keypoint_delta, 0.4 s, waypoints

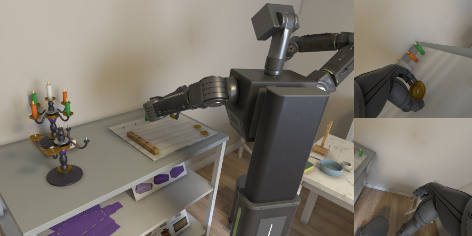R 560 360 1464, 0 100 0, -24 0 97, 81, tips 13 -10 103, 18 89 104, 3 90 105, -11 90 102, -24 88 86. L 39 652 1446, -1 100 0, 55 0 -83, 39, tips 13 -12 104, 20 -64 105, 6 -63 105, -8 -33 49, -18 -33 45. Base. Camera 1543, 4 42 91, 100 -9 0

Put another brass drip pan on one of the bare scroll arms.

R499500500 L435446406494499511513500488t501488498i499507499m500506498r500499498l500499499
